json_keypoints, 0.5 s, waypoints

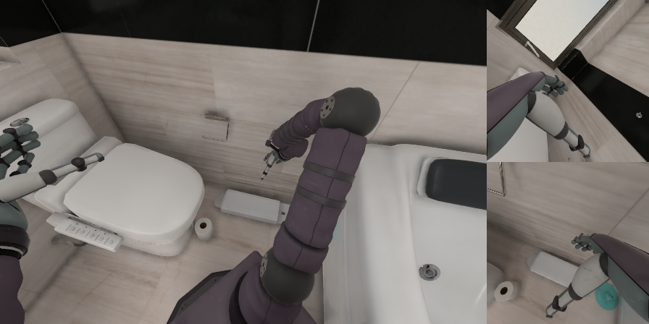R 443 -509 498, 15 49 -86, 61 -73 -31, 114, tips 15 -22 138, 24 137 129, 4 138 137, -15 138 129, -37 129 104. L 418 40 982, 58 -81 -4, -80 -57 -20, 114, tips 15 24 137, 21 -109 141, 4 -109 141, -13 -110 136, -28 -111 118. Head -39 46. Camera 33 -51 1197, 54 -43 -73, -63 -78 0
{"right": {"points": [424.6, -567.7, 601.5, 402.0, -460.0, 519.1, 483.9, -557.9, 477.8], "thumb": [15.2, -22.4, 138.1], "index": [23.9, 136.6, 129.4], "middle": [3.7, 138.0, 136.9], "ring": [-15.5, 138.1, 129.0], "little": [-36.8, 129.4, 104.4]}, "left": {"points": [347.5, 137.0, 987.2, 363.8, 1.7, 968.6, 471.3, 77.6, 995.0], "thumb": [15.0, 24.4, 137.4], "index": [21.1, -109.3, 140.6], "middle": [4.0, -109.3, 140.5], "ring": [-12.6, -110.0, 135.9], "little": [-28.1, -111.1, 118.1]}, "head": [-0.677, 0.811]}

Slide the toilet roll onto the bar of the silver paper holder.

{"right": {"points": [442.2, -432.2, 435.0, 425.1, -333.6, 340.7, 528.6, -418.3, 328.9], "thumb": [15.1, -22.4, 138.4], "index": [23.8, 136.6, 129.5], "middle": [3.7, 137.6, 136.9], "little": [-37.0, 129.5, 104.6]}, "left": {"points": [347.5, 137.0, 987.0, 363.7, 1.7, 968.6, 471.2, 77.6, 995.0]}}
